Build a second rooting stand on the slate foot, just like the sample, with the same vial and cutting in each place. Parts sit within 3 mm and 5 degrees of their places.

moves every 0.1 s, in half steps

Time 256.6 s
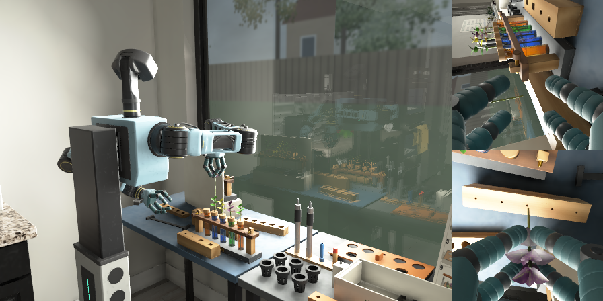C511 R484599646500600501415500552001t519492631i519510630m481512631r481488631e514551576 L427637646586524456482597519030t519523631i519477631m481477631r481523631e320581647

R494462480498448501500
R492464477498448501500
R491468470500448500500
R490472466500448500500
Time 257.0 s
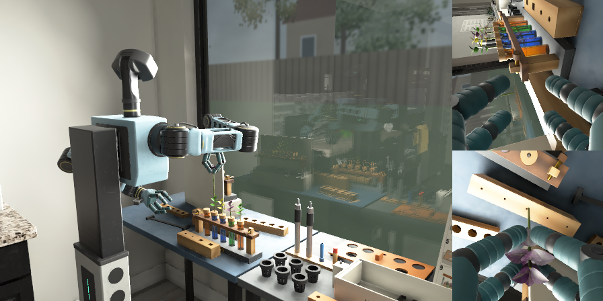C511 R483594643500600500403500526001t519492631i519510630m481512631r481488631e515549574 L427637646586524456482597519030t519523631i519477631m481477631r481523631e320581647

R487476461500448500500
R486478459500448500500
R485478457498448501500
R486480455498448501500e512488478
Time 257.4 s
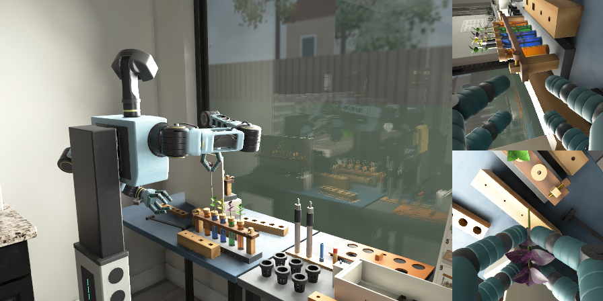C511 R481590637500600500400500497001t519492631i519510630m481512631r481488631e517548571 L427637646586524456482597519030t519523631i519477631m481477631r481523631e320581647

R486480455498448501500
R486480455500446500500
R486480455500446500500
R486480455500448500500
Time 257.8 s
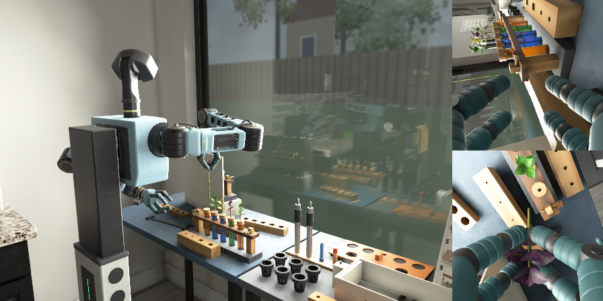C511 R479588631500600500404500472001t519492631i519510630m481512631r481488631e519547567 L427637646586524456482597519030t519523631i519477631m481477631r481523631e320582647

R486480455500448500500
R486482455500448500500
R485484457498448501500e507492481
R486490464497452499500e507476481
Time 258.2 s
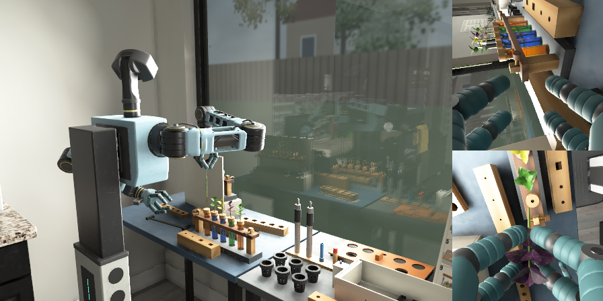C511 R476585623500600500418500443001t519492631i519510630m481512631r481488631e521546564 L427637646586524456482597519030t519523631i519477631m481477631r481523631e320582647

R492500472497458499500e505476485
R494506483500468500500e504486488
Re501494494
hold
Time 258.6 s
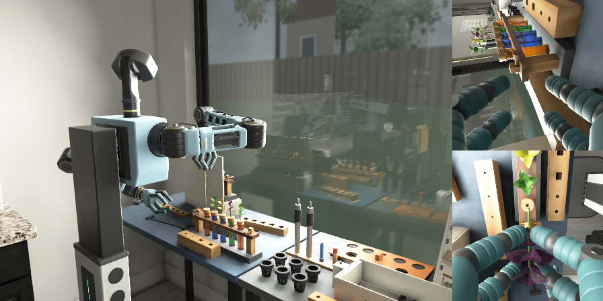C511 R475585621500600500429500430001t519492631i519510630m481512631r481488631e521543561 L427637646586524456482597519030t519523631i519477631m481477631r481523631e320582647

hold
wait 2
R504504495
R507508493
R507510493
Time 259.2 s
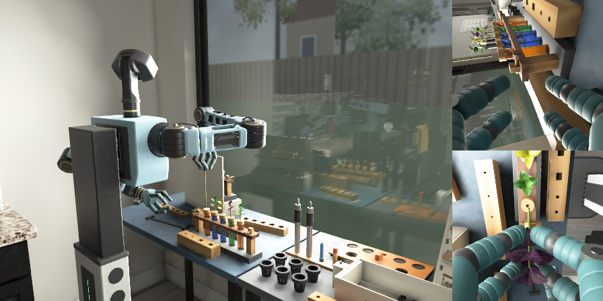C511 R475586621500600500429500429001t519492631i519510630m481512631r481488631e522543561 L427637646586524456482597519030t519523631i519477631m481477631r481523631e320582647

R506508494
R502506496
hold
hold
